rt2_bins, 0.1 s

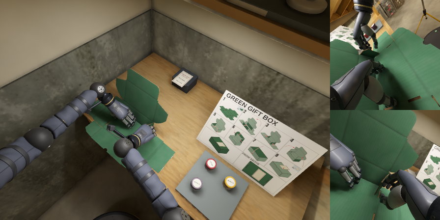R 579 26 904, 25 13 -96, 92 -33 20, 22, tips 16 33 122, 20 69 124, 4 71 124, -13 70 122, -28 72 110. L 616 174 866, 9 -3 -100, 16 99 -1, 90, tips 15 6 124, 21 -99 125, 4 -99 125, -12 -99 122, -28 -99 105. Base. Camera 242 -206 1714, 53 20 -83, 40 -92 3

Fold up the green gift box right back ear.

0 132 133 125 126 125 125 255 128 130 127 128 126 128 128 126 128 128 126 128 128 126 128 128 128 128 128 128 128 26 128 128 128 128 128 128 128 127 129 128 128 128 128 128 128 128 128 128
